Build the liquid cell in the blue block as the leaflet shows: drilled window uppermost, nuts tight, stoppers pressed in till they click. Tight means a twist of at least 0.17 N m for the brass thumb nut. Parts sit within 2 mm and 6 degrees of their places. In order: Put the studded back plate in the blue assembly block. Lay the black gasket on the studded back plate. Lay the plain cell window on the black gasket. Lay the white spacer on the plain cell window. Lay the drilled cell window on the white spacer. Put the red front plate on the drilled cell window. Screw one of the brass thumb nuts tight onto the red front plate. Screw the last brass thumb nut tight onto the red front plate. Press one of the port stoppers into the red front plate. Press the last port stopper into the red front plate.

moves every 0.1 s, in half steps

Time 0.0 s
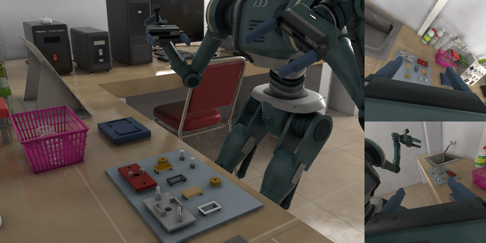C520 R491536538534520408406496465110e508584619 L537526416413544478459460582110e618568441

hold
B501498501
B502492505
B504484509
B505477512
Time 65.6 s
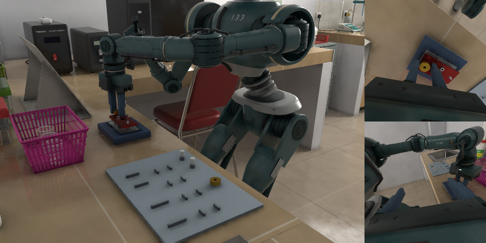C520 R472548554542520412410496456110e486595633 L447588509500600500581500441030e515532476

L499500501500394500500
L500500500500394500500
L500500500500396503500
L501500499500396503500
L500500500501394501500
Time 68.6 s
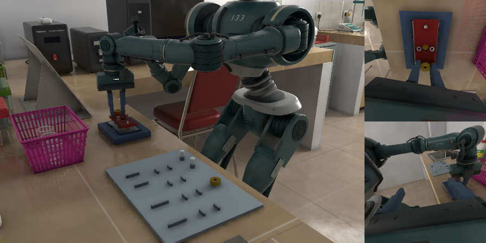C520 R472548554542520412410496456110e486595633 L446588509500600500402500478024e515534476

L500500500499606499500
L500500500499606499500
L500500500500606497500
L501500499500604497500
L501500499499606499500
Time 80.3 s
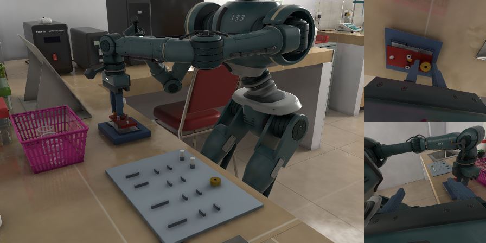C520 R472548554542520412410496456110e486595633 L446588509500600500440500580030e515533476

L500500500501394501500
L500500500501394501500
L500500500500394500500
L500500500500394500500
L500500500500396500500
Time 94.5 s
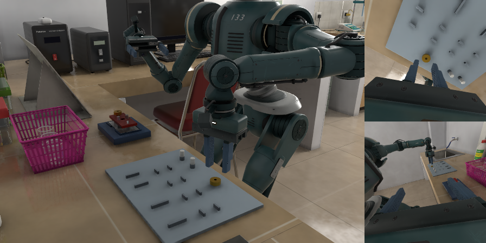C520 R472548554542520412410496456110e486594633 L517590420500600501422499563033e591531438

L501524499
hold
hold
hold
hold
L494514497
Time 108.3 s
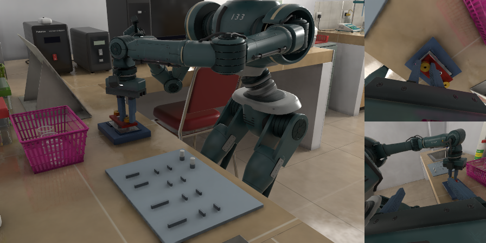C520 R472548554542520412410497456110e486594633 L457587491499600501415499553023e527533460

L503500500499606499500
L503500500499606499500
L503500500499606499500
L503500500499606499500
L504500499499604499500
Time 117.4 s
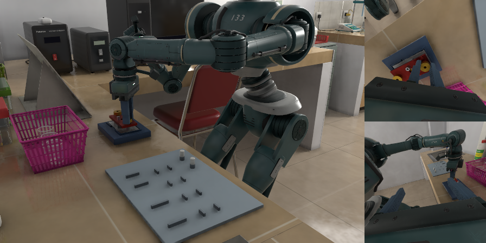C520 R472548554542520412410496456110e486595633 L457588492500600501481501402023e527531460

L500500500500410500508
L500500500500394500500
L500500500500394500500
L500500500501394501500
L500500500501394501500
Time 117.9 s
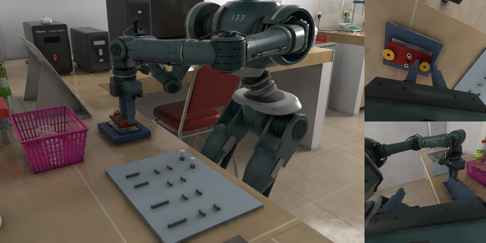C520 R472548554542520412410496456110e486595633 L457588491500600501569501428031e527532460

L500500500500394500500
L500500500500394500500
L500500500500394500500
L500500500500394500500e500494500
L500500500500394500500
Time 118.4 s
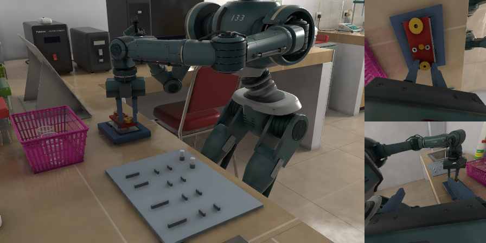C520 R472548554542520412410496456110e486595633 L457588491500600501598500521031e527532460

L500498500501394501500
L500500500501394501500
L500500500500394500500
L499500501500396500500
L499500501500394500500
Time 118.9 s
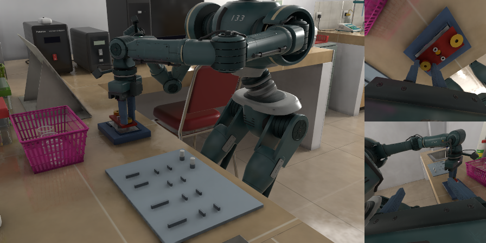C520 R472548554542520412410496456110e486595633 L457588491500600501534500594031e527532460

L500500500500394500500
L501500499500394500500
L501500499500394500500
L500500500500394500500
L500500500500394500500
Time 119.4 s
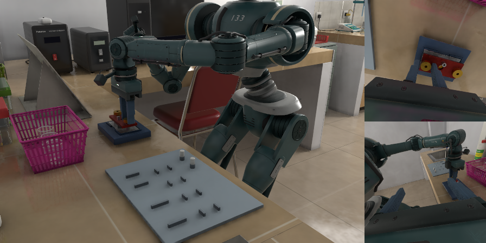C520 R472548554542520412410496456110e486595633 L457588491500600501437499578031e527532460

L500500500501394501500
L500500500501394501500
L500500500500394500500
L501500501500394500500
L501500501500394500500
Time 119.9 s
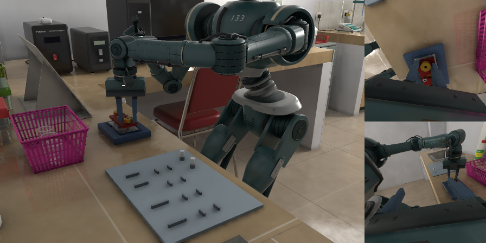C520 R472548554542520412410496456110e486595633 L457588491499600501401499487031e527533460

L500500500500394500500
L499500501500402500500
L500502500500440500500
hold
hold
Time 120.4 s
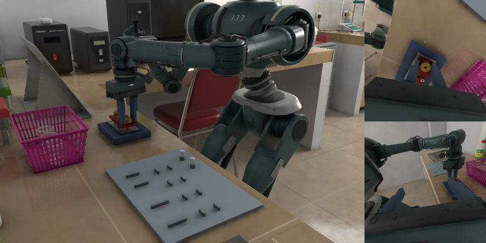C520 R472548554542520412410496456110e486595633 L457588491500600500431500428031e527534460

hold
L500498500500546500488
L500498500500590500500
L500500500500604500500
L500500500500606500500
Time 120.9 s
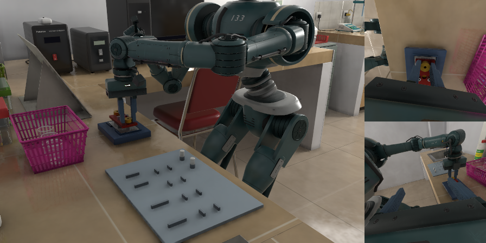C520 R472548554542520412410496456110e486595633 L457588491499600500403499474023e527533460

L500500500499606499500
L501500501499606499495
L501500501500606500500
L501500501500606500500
L503500500499606499500
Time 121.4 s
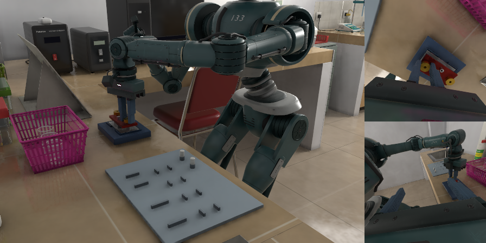C520 R472548554542520412410497456110e486595633 L457588491499600501428499569023e527533460

L503500500499606499500
L503500500499606499500
L504500499499604499500
L504500499499606499500
L504500499499606499500
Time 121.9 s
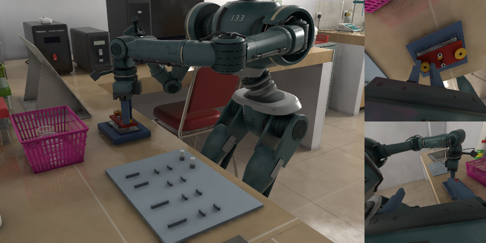C520 R472548554542520412410497456110e486595633 L457588492499600501520499598023e527532460

L503500497499606499500
L503500497499606499500
L503500497497606500500
L502500496497606500500
L502500496497604500500
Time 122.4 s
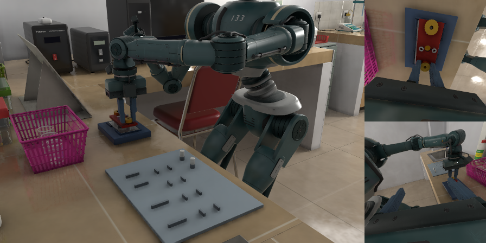C520 R472548554542520412410496456110e486595633 L457588492499600501590500543023e527532460

L502500496497606500500
L502500496497606500500
L500500494499606499500
L500500494499604499500
L499500496497606500500
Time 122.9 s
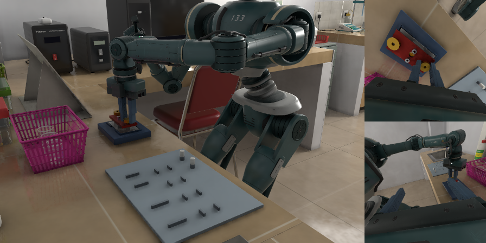C520 R472548554542520412410496456110e486595633 L457588492500600501578501438023e527532460

L499500496499606501500
L500500497499606501500
L500500497497606500500
L499500499499598499500
L499500499499560499500
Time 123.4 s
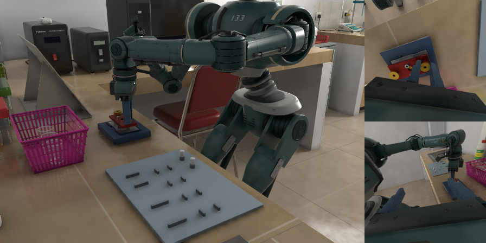C520 R472548554542520412410496456110e486595633 L457588492500600501491501400023e527531460

L499500499499522501500
hold
hold
L500500500500454500510
L500500500500410500508
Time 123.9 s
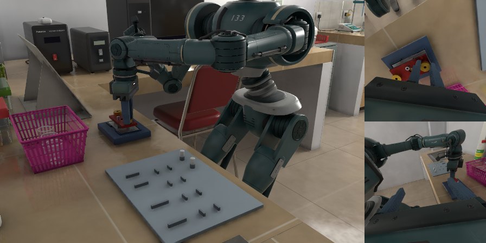C520 R472548554542520412410496456110e486595633 L457588491500600501495501400025e527531460

L500500500500398500500
L500500500500396500500
L500500500501394501500
L500500500501394501500
L500500500500396500500
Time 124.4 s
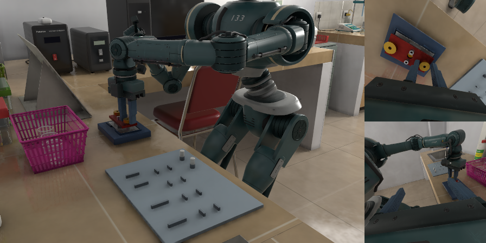C520 R472548554542520412410496456110e486595633 L457588491499600501582501443031e527532460

L499500501500396500500e499494501
L500500500500394500500
L500500500500396500500
L500502500501396501500
L500500500501394501500
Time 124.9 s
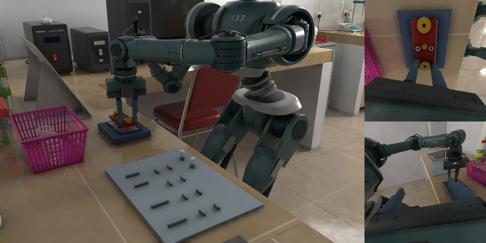C520 R472548554542520412410496456110e486595633 L457588492500600500596500528031e527532460

L500500500500396500500
L500500500500396500500
L500500500500396500500
L500500500500396500500
L500500500501396501500
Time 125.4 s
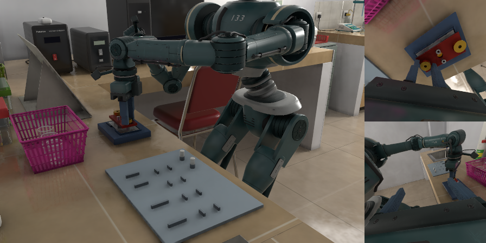C520 R472548554542520412410496456110e486595633 L457588491500600500518500598031e527532460

L500500500501394501500
L500500500500396500500
L500500500500396500500
L500500500500396500500
L500500500500396500500
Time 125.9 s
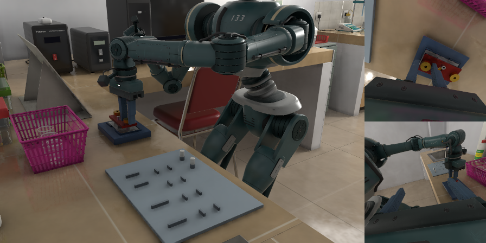C520 R472548554542520412410496456110e486595633 L457588491499600500426499567031e527533460

L501500501500396500500
L501500501501396501500
L500500500501394501500
L499500499501394499500e499494501
L500500500501396499500
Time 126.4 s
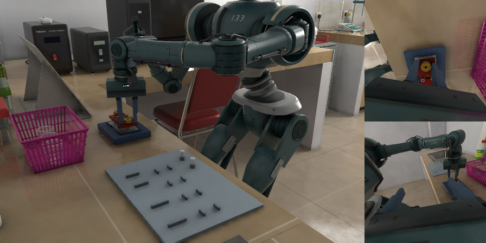C520 R472548554542520412410496456110e485595633 L457588491499600501401499483031e527533460

L500500500500404500500
L500500500500440500500
L500500500500480500500
hold
hold
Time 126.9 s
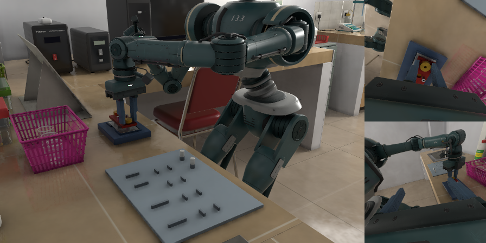C520 R472548554542520412410496456110e485595633 L457588492500600500426500433031e527533460

L500500500500546500486
L500500500500590500500
L500500500500602500500
L500500500500604500500
L500500500500604500500
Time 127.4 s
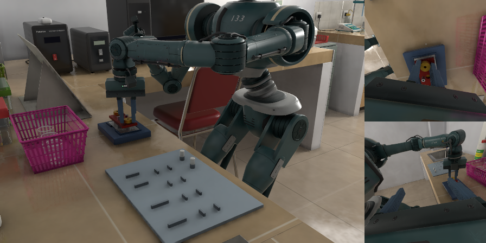C520 R472548554542520412410496456110e485595633 L457588491499600501400499500024e527533460

L501500501499604499492
L501500501499604499500
L501500499500606500500
L501500499500604500500
L501500499500604500500
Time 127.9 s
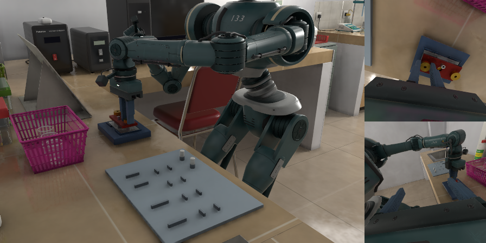C520 R472548554542520412410496456110e485595633 L457588492499600501446499584023e527532460

L501500499499606499500
L501500499497606500500
L501500499500604500500
L501500499500604500500
L501500499500604500500
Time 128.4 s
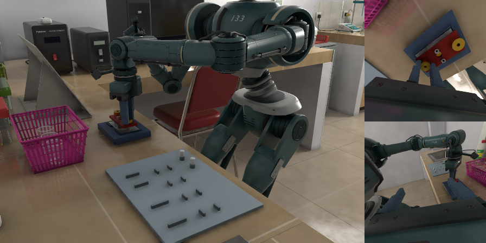C520 R472548554542520412410496456110e485595633 L457588492500600501534499594023e527532460

L501500499500604500504
L501500499499606501500
L501500499497606500500
L501500499499604499500
L501500499499604499500
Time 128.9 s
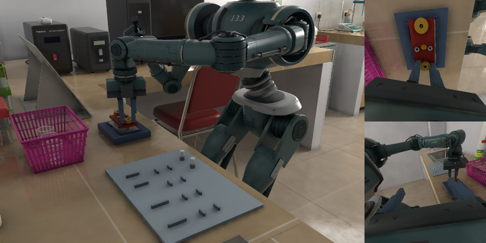C520 R472548554542520412410496456110e485595633 L457588492500600501599500512023e527532460

L501500499500606500500
L500500500500490500500
hold
hold
hold
hold
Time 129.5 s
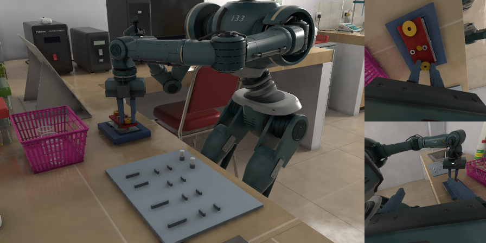C520 R472548554542520412410496456110e485595633 L457588492500600501600500497023e527532460

L500500500500512500490
L500500500500524500500
L501500501500520500500
hold
hold
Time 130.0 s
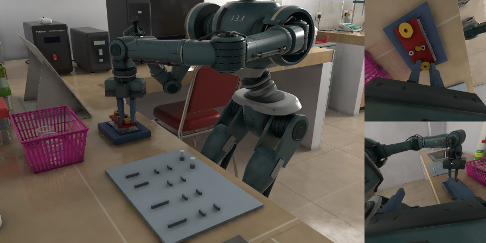C520 R472548554542520412410497456110e485595633 L457588491499600501599501486023e527532460

hold
hold
L501500501500502500511
hold
hold
hold
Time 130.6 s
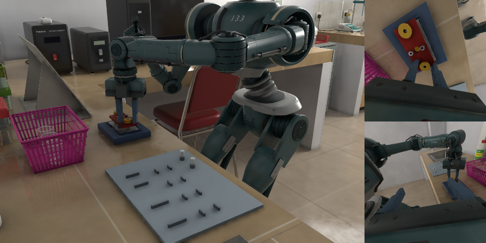C520 R472548554542520412410496456110e485595633 L457588492499600501599501485034e527532460

hold
hold
L501480499
L504462496500498500500
L514462489503486500500
L526472481507472502500
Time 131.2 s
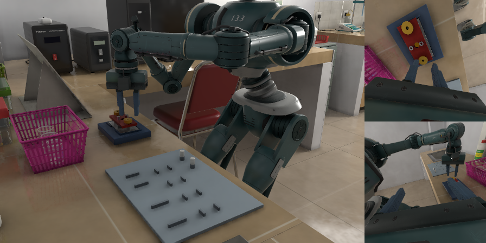C520 R472548554542520412410496456110e485595633 L459582491499600501599501489034e528529458

L532484473510454505500
L533492471514440506500
L538498467514432506500
L542500463514430506500
L544500462517430506500
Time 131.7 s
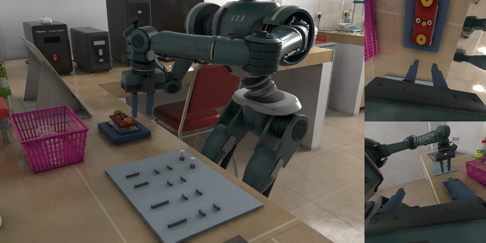C520 R472548554542520412410496456110e485595633 L470579481489599511586504551034e544531447

L545500460517430506500
L542500460514432509500
L541500459511434514496
L538500459508434523500
L535496456503436530500
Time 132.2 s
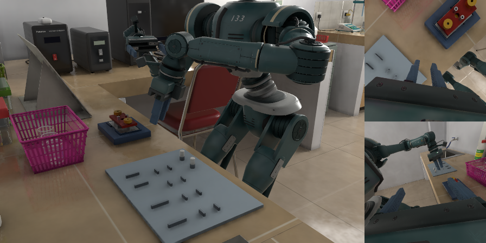C520 R472548554542520412410496456110e485595633 L481579469466594508537505593030e568534438

L535496456503436533500
L535496456502436534495
L535498456501438533500
L537500454502438534497
L534504457502438534500
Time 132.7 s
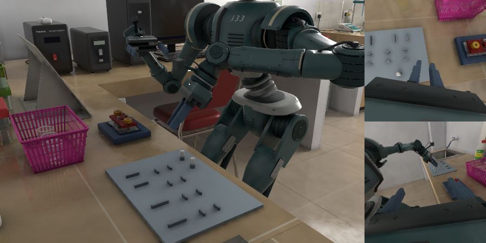C520 R472548554542520412410496456110e485595633 L491579457441578480475506597022e592536438

L529510464502442531500e537506507
L525524471501458521500
L522538477500476511500
L513542485500488506500
L507536493
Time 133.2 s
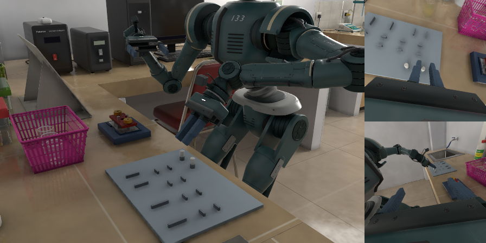C520 R472548554542520412410496456110e485595633 L497587450438569463448499586022e599538440

L501520499
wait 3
L500500500
hold
hold
L496514498
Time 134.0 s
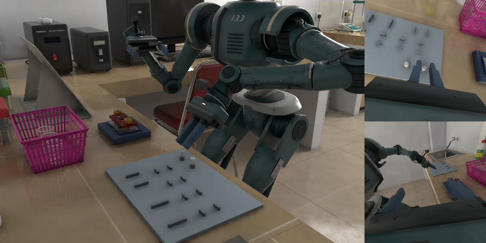C520 R472548554542520412410496456110e485595633 L497589450438569463449499586022e599539440

L493528498
L494528500
L497518500
hold
hold
